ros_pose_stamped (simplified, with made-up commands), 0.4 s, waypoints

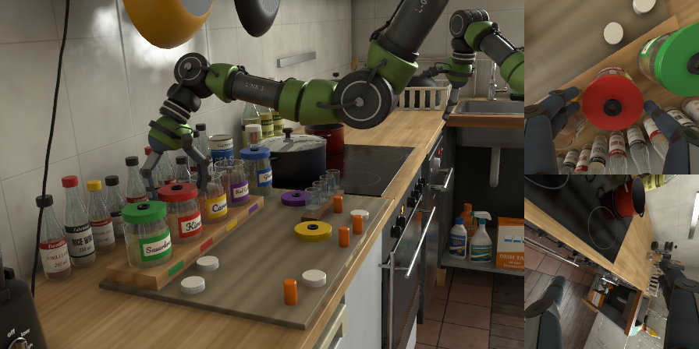R 351 -423 230, 61 -45 -65, 53 -38 76, 126, tips 0 -75 146, 12 74 147, -12 74 147. L 627 391 144, -1 -2 -100, 44 90 -2, 90, tips 0 54 145, 12 -53 146, -12 -52 146. Base. Camera -113 1100 460, 57 -77 -28, -81 -58 -6
right_pose: {position: {x: 0.3513, y: -0.4230, z: 0.2298}, orientation: {x: 0.809, y: 0.414, z: 0.189, w: 0.372}}
right_gripper: {position: 0.1261}
right_thumb: {thumb_x: 0.0000, thumb_y: -0.0749, thumb_z: 0.1456}
right_index: {index_x: 0.0115, index_y: 0.0737, index_z: 0.1467}
right_middle: {middle_x: -0.0115, middle_y: 0.0737, middle_z: 0.1467}
left_pose: {position: {x: 0.6273, y: 0.3912, z: 0.1437}, orientation: {x: -0.224, y: -0.975, z: 0.010, w: 0.003}}
left_gripper: {position: 0.0897}
left_thumb: {thumb_x: 0.0000, thumb_y: 0.0542, thumb_z: 0.1449}
left_index: {index_x: 0.0115, index_y: -0.0529, index_z: 0.1464}
left_middle: {middle_x: -0.0115, middle_y: -0.0523, middle_z: 0.1463}
base: {forward: 0.0000, left: 0.0000, turn_left: 0.000}

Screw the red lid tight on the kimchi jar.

right_pose: {position: {x: 0.3516, y: -0.4232, z: 0.2294}, orientation: {x: 0.809, y: 0.414, z: 0.189, w: 0.372}}
right_index: {index_x: 0.0115, index_y: 0.0736, index_z: 0.1467}
right_middle: {middle_x: -0.0115, middle_y: 0.0736, middle_z: 0.1467}
left_pose: {position: {x: 0.6285, y: 0.3929, z: 0.1444}, orientation: {x: 0.255, y: -0.967, z: -0.001, w: 0.000}}
left_gripper: {position: 0.0893}
left_thumb: {thumb_x: 0.0000, thumb_y: 0.0539, thumb_z: 0.1449}
left_index: {index_x: 0.0115, index_y: -0.0525, index_z: 0.1463}
left_middle: {middle_x: -0.0115, middle_y: -0.0529, middle_z: 0.1462}
base: {forward: -0.0002, left: -0.0004, turn_left: 0.000}
